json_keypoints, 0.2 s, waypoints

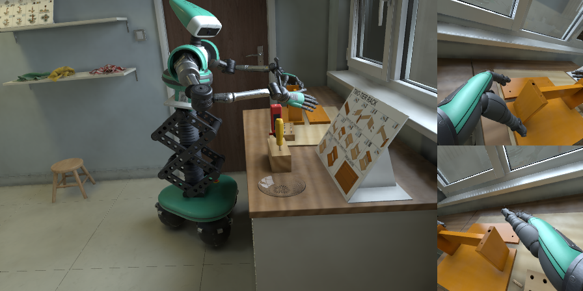R 599 -190 871, 0 81 -59, 100 0 0, 35, tips 69 92 82, 26 137 105, 4 148 107, -17 137 105, -40 120 88. L 598 188 869, 0 -80 -60, -100 0 -1, 96, tips 16 12 123, 24 -106 124, 6 -106 125, -10 -40 67, -22 -39 60. Base. Camera 501 -1820 1291, -18 92 -36, 98 16 -9
{"right": {"points": [599.2, -286.9, 942.1, 571.2, -190.1, 871.3, 626.4, -190.1, 871.1], "thumb": [68.9, 92.2, 81.9], "index": [26.4, 136.6, 104.7], "middle": [4.3, 148.0, 107.3], "ring": [-17.3, 136.7, 105.3], "little": [-39.7, 120.4, 88.1]}, "left": {"points": [598.1, 283.8, 940.3, 540.3, 187.7, 868.3, 656.3, 187.4, 869.0], "thumb": [15.6, 12.5, 122.6], "index": [23.9, -105.9, 124.2], "middle": [6.2, -106.4, 125.2], "ring": [-10.1, -40.3, 66.5], "little": [-21.6, -39.1, 60.0]}, "base": [0.0, 0.0, 0.000]}

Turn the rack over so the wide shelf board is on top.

{"right": {"points": [599.0, -287.7, 941.0, 540.8, -190.0, 871.4, 656.8, -190.2, 870.9], "thumb": [20.4, -10.3, 123.1], "index": [23.6, 105.9, 124.0], "middle": [5.9, 106.4, 124.8], "ring": [-10.2, 39.6, 66.2], "little": [-22.9, 39.4, 61.6]}, "left": {"points": [597.3, 284.3, 939.3, 540.2, 186.8, 868.6, 656.2, 187.4, 869.3], "thumb": [15.5, 12.4, 122.6], "index": [23.9, -105.9, 124.5], "middle": [6.2, -106.7, 125.4], "ring": [-10.1, -40.3, 66.3], "little": [-21.4, -39.2, 60.0]}, "base": [0.1, 0.0, 0.000]}
